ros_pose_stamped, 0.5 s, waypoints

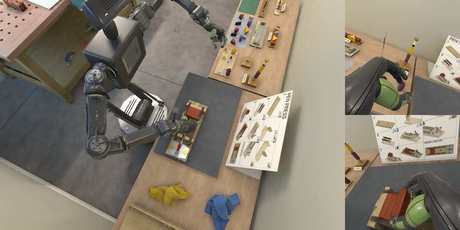R 501 -132 116, -5 79 -61, 99 -3 -12, 44, tips 15 7 124, 15 87 125, 6 45 63, -10 42 56, -22 42 51. L 504 321 210, 40 -70 -59, -87 -50 0, 27, tips 15 -26 124, 24 -68 125, 7 -68 125, -10 -40 66, -21 -39 59. Base. Camera 562 -530 1030, -17 36 -92, 93 38 -2
right_pose: {position: {x: 0.5007, y: -0.1324, z: 0.1165}, orientation: {x: -0.661, y: -0.606, z: -0.278, w: 0.345}}
right_gripper: {position: 0.0438}
right_thumb: {thumb_x: 0.0152, thumb_y: 0.0070, thumb_z: 0.1244}
right_index: {index_x: 0.0150, index_y: 0.0866, index_z: 0.1253}
right_middle: {middle_x: 0.0062, middle_y: 0.0450, middle_z: 0.0627}
right_ring: {ring_x: -0.0100, ring_y: 0.0421, ring_z: 0.0561}
right_little: {little_x: -0.0219, little_y: 0.0419, little_z: 0.0508}
left_pose: {position: {x: 0.5036, y: 0.3207, z: 0.2098}, orientation: {x: 0.771, y: -0.446, z: 0.394, w: 0.229}}
left_gripper: {position: 0.0268}
left_thumb: {thumb_x: 0.0153, thumb_y: -0.0260, thumb_z: 0.1239}
left_index: {index_x: 0.0240, index_y: -0.0680, index_z: 0.1250}
left_middle: {middle_x: 0.0067, middle_y: -0.0676, middle_z: 0.1249}
left_ring: {ring_x: -0.0098, ring_y: -0.0397, ring_z: 0.0657}
left_little: {little_x: -0.0209, little_y: -0.0394, little_z: 0.0592}
base: {forward: 0.0000, left: 0.0000, turn_left: 0.000}

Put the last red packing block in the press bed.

right_pose: {position: {x: 0.4999, y: -0.1323, z: 0.1061}, orientation: {x: -0.648, y: -0.622, z: -0.310, w: 0.311}}
right_gripper: {position: 0.0287}
right_thumb: {thumb_x: 0.0157, thumb_y: 0.0225, thumb_z: 0.1234}
right_index: {index_x: 0.0157, index_y: 0.0721, index_z: 0.1253}
right_middle: {middle_x: 0.0063, middle_y: 0.0438, middle_z: 0.0636}
right_ring: {ring_x: -0.0104, ring_y: 0.0416, ring_z: 0.0568}
right_little: {little_x: -0.0212, little_y: 0.0409, little_z: 0.0514}
left_pose: {position: {x: 0.5033, y: 0.3208, z: 0.2099}, orientation: {x: 0.770, y: -0.444, z: 0.395, w: 0.230}}
left_gripper: {position: 0.0271}
left_thumb: {thumb_x: 0.0158, thumb_y: -0.0258, thumb_z: 0.1239}
left_index: {index_x: 0.0239, index_y: -0.0671, index_z: 0.1249}
left_middle: {middle_x: 0.0057, middle_y: -0.0678, middle_z: 0.1250}
left_ring: {ring_x: -0.0099, ring_y: -0.0398, ring_z: 0.0651}
left_little: {little_x: -0.0213, little_y: -0.0385, little_z: 0.0583}
base: {forward: 0.0000, left: -0.0004, turn_left: 0.000}
